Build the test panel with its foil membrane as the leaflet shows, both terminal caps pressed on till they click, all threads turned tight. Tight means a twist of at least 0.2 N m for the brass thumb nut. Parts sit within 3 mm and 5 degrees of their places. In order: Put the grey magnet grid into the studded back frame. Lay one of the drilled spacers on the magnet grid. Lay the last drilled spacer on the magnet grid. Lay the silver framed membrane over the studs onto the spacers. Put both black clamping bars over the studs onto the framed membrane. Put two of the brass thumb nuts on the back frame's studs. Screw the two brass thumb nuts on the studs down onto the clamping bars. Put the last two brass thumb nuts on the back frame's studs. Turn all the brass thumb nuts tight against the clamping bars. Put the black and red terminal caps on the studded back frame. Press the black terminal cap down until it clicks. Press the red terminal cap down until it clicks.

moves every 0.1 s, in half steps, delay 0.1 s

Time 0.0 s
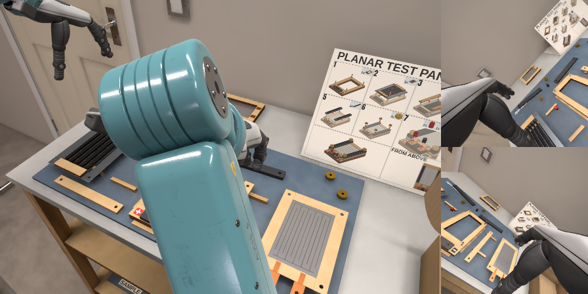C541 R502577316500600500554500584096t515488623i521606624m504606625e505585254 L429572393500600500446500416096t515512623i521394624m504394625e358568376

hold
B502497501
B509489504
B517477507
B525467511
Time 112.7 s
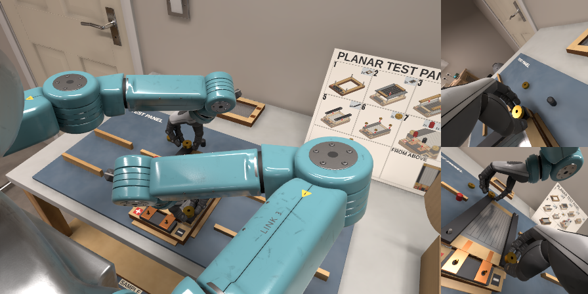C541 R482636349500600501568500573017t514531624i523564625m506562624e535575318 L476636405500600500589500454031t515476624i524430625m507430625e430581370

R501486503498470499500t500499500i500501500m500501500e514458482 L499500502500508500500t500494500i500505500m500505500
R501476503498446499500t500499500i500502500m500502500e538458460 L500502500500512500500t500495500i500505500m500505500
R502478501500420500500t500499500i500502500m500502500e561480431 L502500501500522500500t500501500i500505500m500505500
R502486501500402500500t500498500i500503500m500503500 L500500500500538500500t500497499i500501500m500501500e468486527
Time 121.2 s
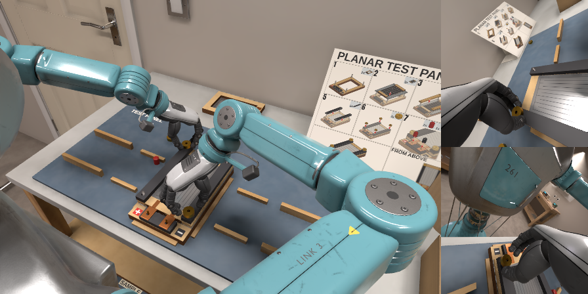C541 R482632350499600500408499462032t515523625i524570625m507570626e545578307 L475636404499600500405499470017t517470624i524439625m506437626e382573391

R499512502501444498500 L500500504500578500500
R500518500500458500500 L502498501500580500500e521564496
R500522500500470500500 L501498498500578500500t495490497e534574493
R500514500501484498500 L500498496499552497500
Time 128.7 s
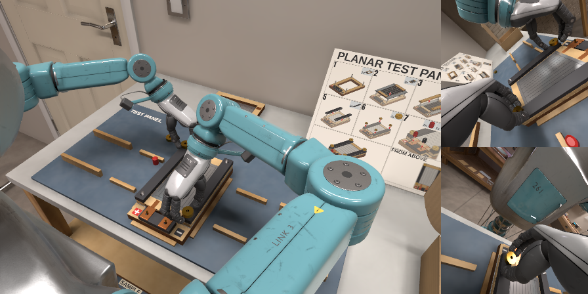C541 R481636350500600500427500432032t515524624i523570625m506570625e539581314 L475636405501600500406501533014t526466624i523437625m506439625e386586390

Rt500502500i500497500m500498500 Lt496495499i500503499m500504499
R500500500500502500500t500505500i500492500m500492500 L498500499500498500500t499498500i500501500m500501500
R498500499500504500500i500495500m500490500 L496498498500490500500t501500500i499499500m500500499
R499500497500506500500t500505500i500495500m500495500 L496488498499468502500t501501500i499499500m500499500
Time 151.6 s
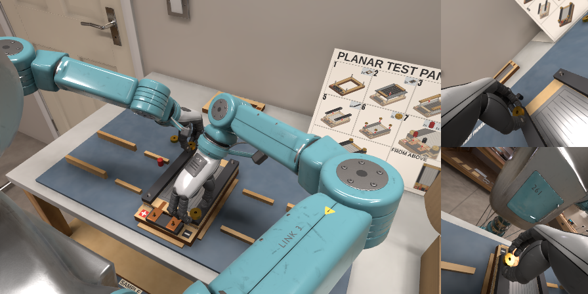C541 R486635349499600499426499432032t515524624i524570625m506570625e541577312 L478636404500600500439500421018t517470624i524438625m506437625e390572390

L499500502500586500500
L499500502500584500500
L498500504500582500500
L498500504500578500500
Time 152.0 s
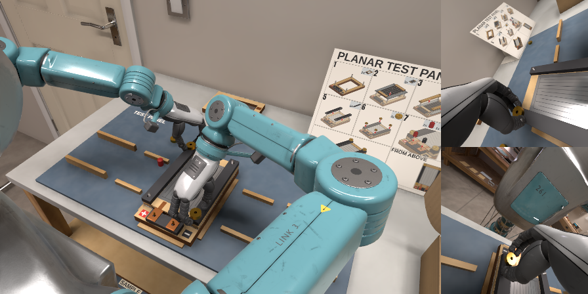C541 R486636349500600499427499432032t515524624i524570625m506570625e541577312 L478636404499600501404500470017t517470624i524438625m506437625e384575391

L498500504500580500500
L498500504498582499500t497490497i499506498
L499500502498568499500
L499500502498536499500
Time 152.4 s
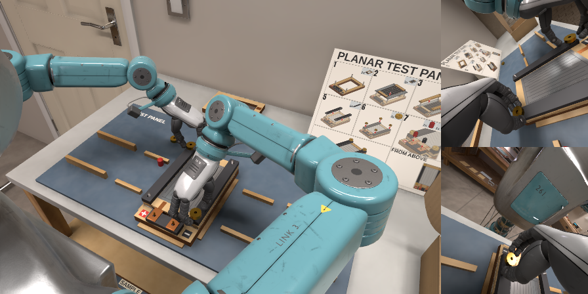C541 R486636349500600500427500432032t515524624i524570625m506570625e541577312 L478636404500600500403500526018t517470624i524437625m506437625e389583390

hold
hold
hold
Rt500505500i500495500m500495500 L501498503500498500500t498495499i500503499m500503499
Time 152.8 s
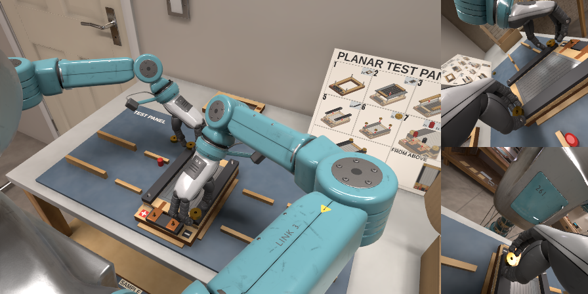C541 R486636349500600500427500432032t515524624i524570625m506570625e541577312 L478636404500600500406500535017t516470624i524438625m506437625e390583390

R498500499500504500500t500510500i500490500m500490500 L501496503502492501500t501500500i500500501m500501500
R498500499500508500500t500503500i500499500m500499500 L499486502502470501500t500501500i500499500m500499500e478472505
R500500500500512500500i500499500m500499500 L500476500500446500500t500501500i500499500m500498500
R500500500500520500500t500498500m500496500 L500478500498430499500t499502499i500498499m500498499
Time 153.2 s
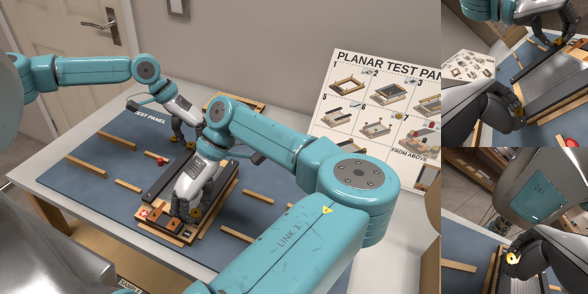C541 R486636349500600500424500435023t515528624i524566625m506566625e542577311 L478633404500600501401500515021t517471624i524436626m506435625e386578391

R500500500500528500500t501504499i500496499m500496499e514492482 L501486498498426499500t500503500i500497500m500497500
R502502501500544500500t501510498i499495499m500496498 L501494498500424500500t499504500i500495500m500495500
R503500499500564500500t501512497i499495499m500497498 L501496498500422500500t499504500i500496500e501478498
R503500499500578500500t501508498i499496499m500497499 L501500498498420499500t499503500i500497500
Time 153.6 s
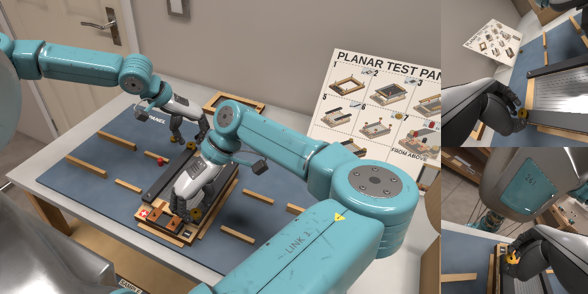C541 R486636349500600500407500462018t514530624i524563625m506562624e547576305 L478632404499600501407499463029t516475624i524431625m506431625e384570391

R503500499500588500500t502508498i499496499e543482434 L502500501499414497500
R501500498500596500500t503509498i499495499m500496499 L502498501501410498500
R501500498500598500500t503510497i499494498m500495498 L503502499500406500500
R501500498500594500500e512444457 L502508501500412500500
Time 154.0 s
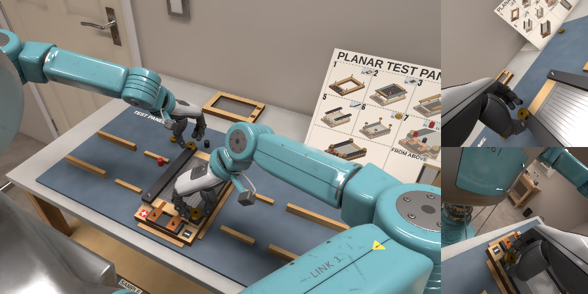C541 R486636349501600499402501519018t514530624i524564625m506562625e553573295 L478632404500600500440500420032t515476624i524430625m506430625e389570390

R501500498500582500500 L500516500502436501500
R501500498500570500500e494442489 L500518500502460501500
R499500497500564500500 L500520500500474500500
R499500497500566500500 L500512500
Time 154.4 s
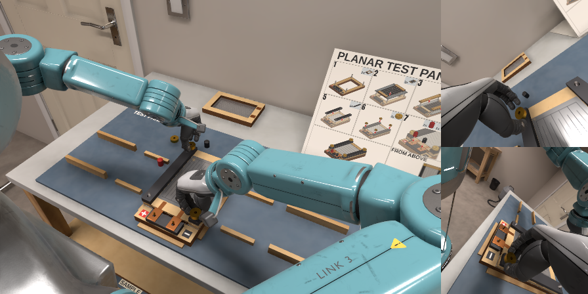C541 R486636349500600499432501573017t514530624i524563625m506562624e554561289 L478635404500600500480500402032t515476624i524430625m506430625e402572387

R499500497501570498500 L501504498500496500500
R499500497501578498500
R498500499501588498500e485528544 L500500500
R498500499501596498500
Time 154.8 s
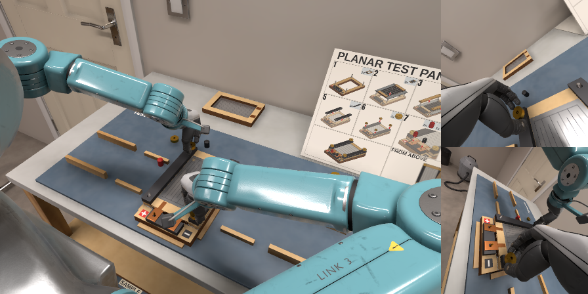C541 R486636349500600499472501596017t514531623i524564625m506562624e554565290 L478636404500600500482500402032t515476624i524430625m506430625e402572387

R498500499501600498500e453514586
R498500499501600498500
R498500499501600498500
R498498499499582497500e441514572
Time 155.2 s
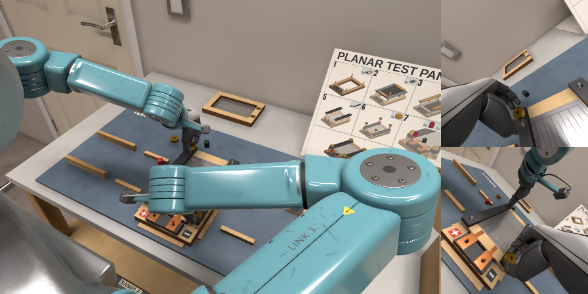C541 R486636348499600500549501587017t514531623i524563625m506562624e543570309 L478636404500600500482500402032t515476624i524430625m506430625e402572387

R499498502499544497500
hold
R500498500 Lt500500501
hold
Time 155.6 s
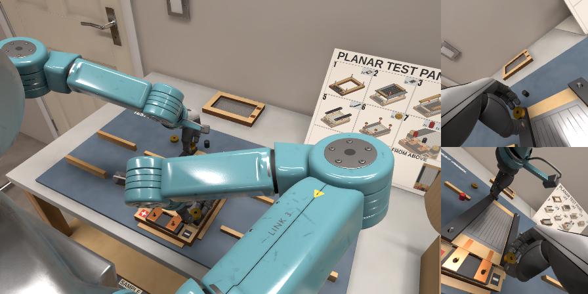C541 R486636348500600499565501576017t515530623i524563625m506562624e539571314 L478636404500600500482500402032t515477624i524430625m506430625e402572387

Rt502508498i499495499m500497499 Lt500499500i500502500m500501500
Rt501503500i500498500m500499500 Lt500494500i500505500m500507500
R499496502500494500500t500499500i500501500m500501500 Lm500510500
R499488502500472500500t500499500m500501500 L500500500500502500500i500505500m500504500
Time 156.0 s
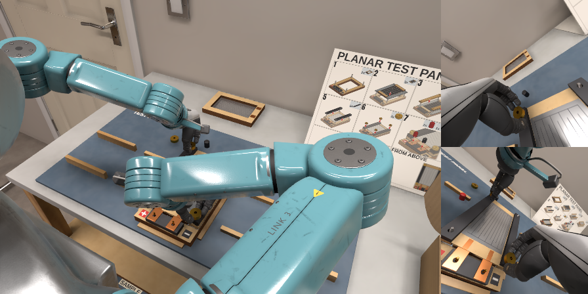C541 R486636348500600499564501577019t515529624i524564625m506563625e539570314 L478636404500600500482500402023t516473625i524434625m506436625e402572387

R500478500500448500500t500499500i500502500m500502500 L500500500500506500500t500495500i500505500m500504500
R503478499500428500500t500498500i500503500m500502500e552476433 L500500500500524500500t500497499i500501499m500502499e480492504
R502486501500418500500t500496500i500504500m500505500e558480419 L500502500500544500500t500489497i499504499m500506498
R500494500500412500500m500505500e550490417 L500502500500558500500t501483495i499506498m500508497
